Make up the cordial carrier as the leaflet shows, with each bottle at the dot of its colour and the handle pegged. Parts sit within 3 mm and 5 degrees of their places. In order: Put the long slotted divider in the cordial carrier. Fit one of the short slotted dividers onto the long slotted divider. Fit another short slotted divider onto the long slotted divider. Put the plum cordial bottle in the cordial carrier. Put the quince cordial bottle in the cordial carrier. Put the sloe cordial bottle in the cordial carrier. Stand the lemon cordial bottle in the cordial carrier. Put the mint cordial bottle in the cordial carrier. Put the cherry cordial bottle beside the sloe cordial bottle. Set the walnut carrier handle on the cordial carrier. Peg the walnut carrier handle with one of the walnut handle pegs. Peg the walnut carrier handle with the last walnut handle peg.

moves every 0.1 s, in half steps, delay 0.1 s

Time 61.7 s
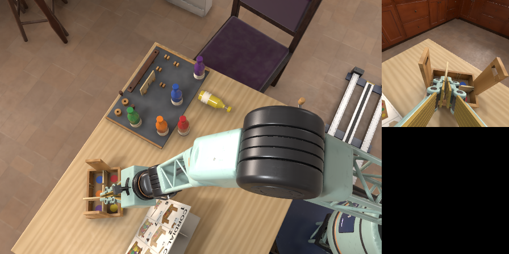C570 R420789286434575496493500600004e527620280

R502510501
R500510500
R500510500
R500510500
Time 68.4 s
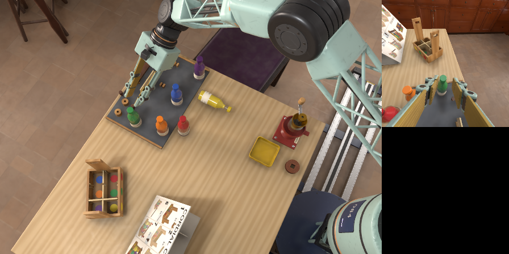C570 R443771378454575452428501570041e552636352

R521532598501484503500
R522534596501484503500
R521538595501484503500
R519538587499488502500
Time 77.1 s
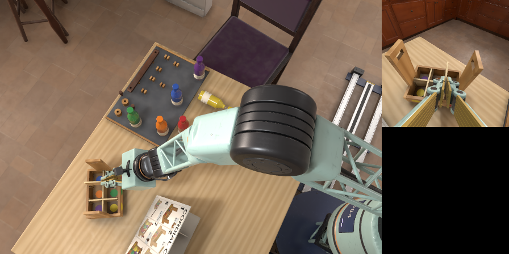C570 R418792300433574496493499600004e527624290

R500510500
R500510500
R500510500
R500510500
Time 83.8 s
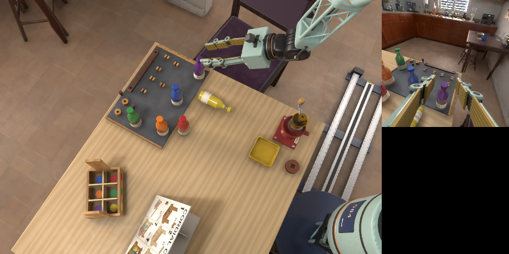C570 R512770419419554523527500596061e597612369

R483536506
R483536506
R484532504501502498500
R486524504
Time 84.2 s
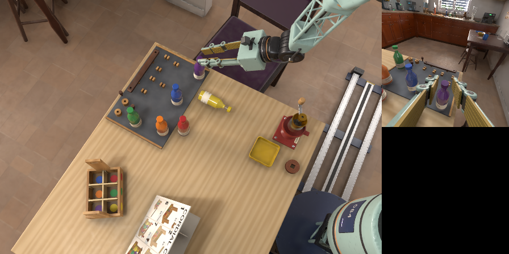C570 R508777420419554522527500596041e594618372

R492516502
R494514503
R496508500
hold
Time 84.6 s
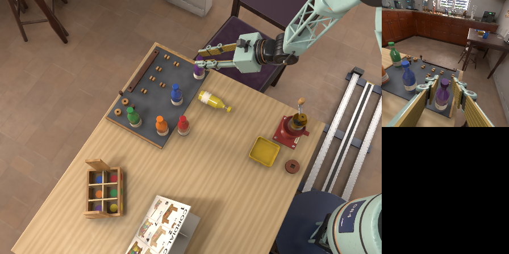C570 R506781421419554523527500596041e591622373

hold
R500500500500500500460
hold
hold
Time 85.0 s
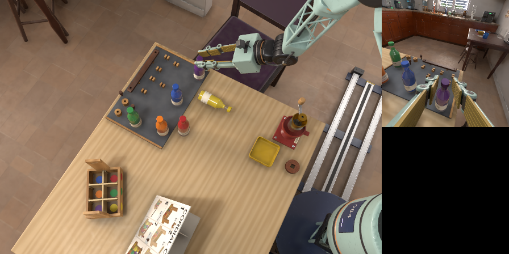C570 R506781421419554523527500596036e590622373

hold
hold
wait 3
R500484500
R496468500
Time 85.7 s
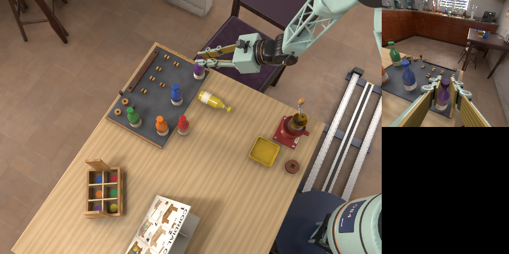C570 R506781421419554523527499596024e590622373

R479458504500496500500
R459456506500492500500
R434452501500488500500
R419446488502486501500
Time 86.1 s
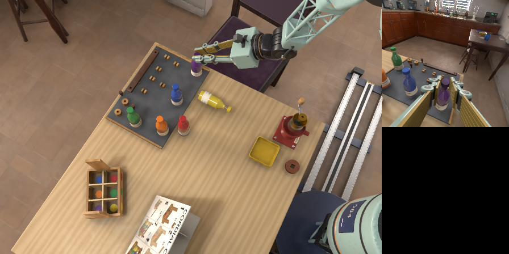C570 R501774421419555520524500597024e591617369

R408450474502484501500
R405458465502484504500
R407464457502482504500
R408468451501480503500
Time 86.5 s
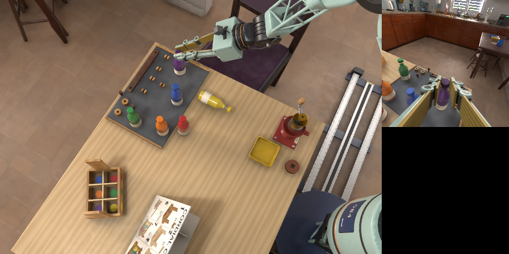C570 R482764417417555511513500599024e584613362

R408470447500480504500
R409474445500480504500
R411480441501478503500
R412480437501476503500
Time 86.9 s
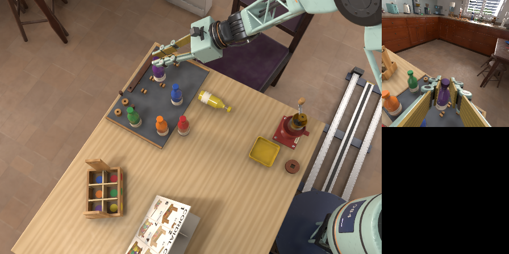C570 R462758406417555498498500600024e576614356

R413482435500476504500
R414486434500476504500
R415486432500476504500
R416488430501476503500
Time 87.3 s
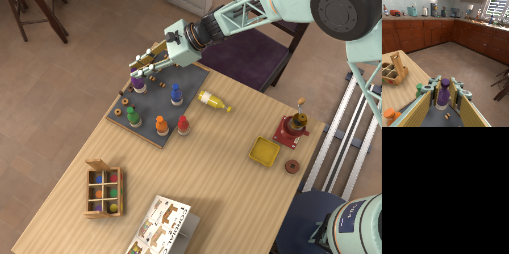C570 R444754392419555483480500598024e566618351

R418490429501476503500
R421490426500474504500
R421492426500474504500
R422494424500476504500
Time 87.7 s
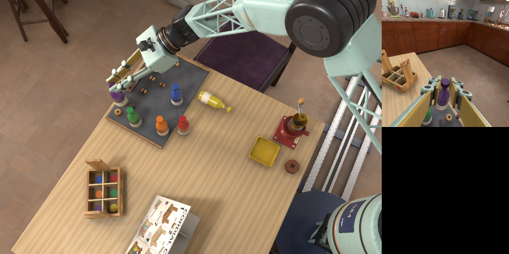C570 R426752377424556468461500592024e556625347

R423494422500476504500
R425494422499476506500
R427498418497476505500
R428498417497476505500
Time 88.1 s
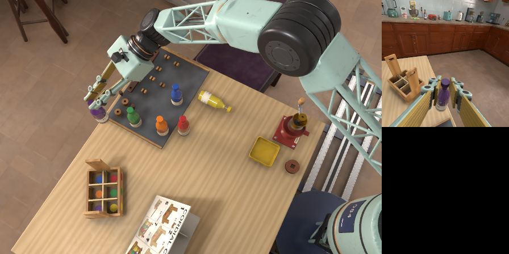C570 R409751360432556453444500583024e544635342

R429500415500476504500
R432502414500476504500
R436502412497478505500
R438502411497478505500
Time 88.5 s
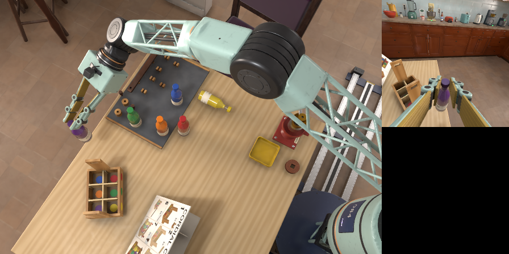C570 R394752341443557441428501570024e532650336

R443504407497478505500
R449508405497480505500
R456510400496480507500
R466512399495480504500
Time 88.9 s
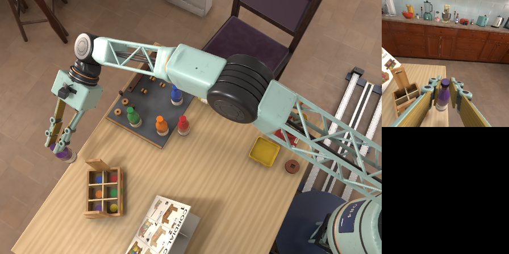C570 R382753321454557432417501556024e520667328

R482516397496482502500
R498518397496482502500
R525520406498482503500
R549520420499482502500
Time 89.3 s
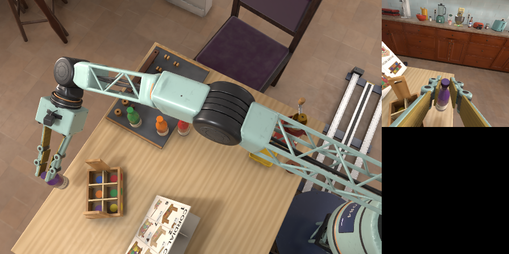C570 R378756299464555425410500543024e513677318

R569518438498484499500
R576518456500484496500
R572512472503484495500
R557508485502486497500
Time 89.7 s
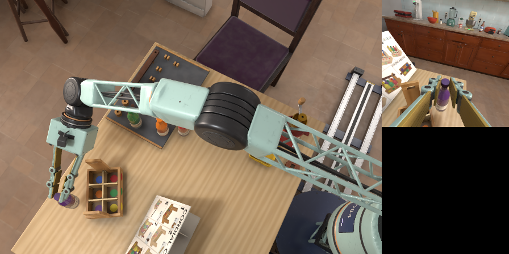C570 R390761285470553421406499535024e514664313

R542504492502490497500
R529504498
R518502501501496498500
hold
